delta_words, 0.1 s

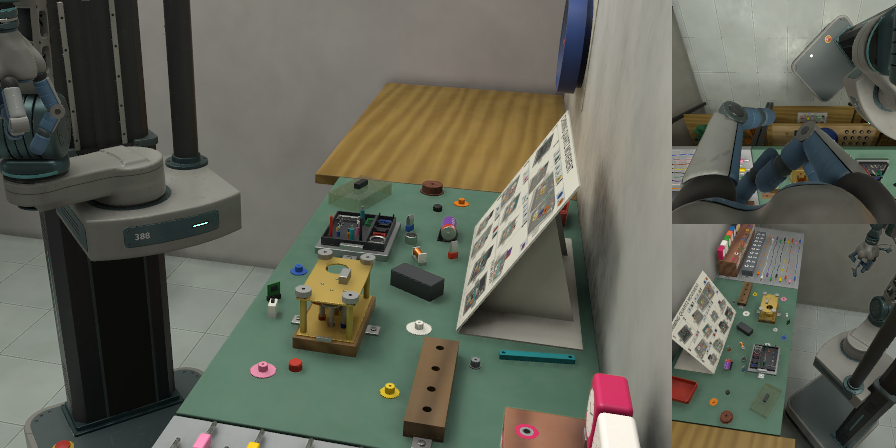R -442 334 1017, 0 100 0, 85 0 52, 40, tips 0 -29 157, -23 0 98, 0 30 157, -21 0 124. Base. Camera 617, 1 40 92, 100 -2 0

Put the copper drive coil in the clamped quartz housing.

R right 1 near 1 open 1t500500500i500500500m500500500r500500500 B506500527
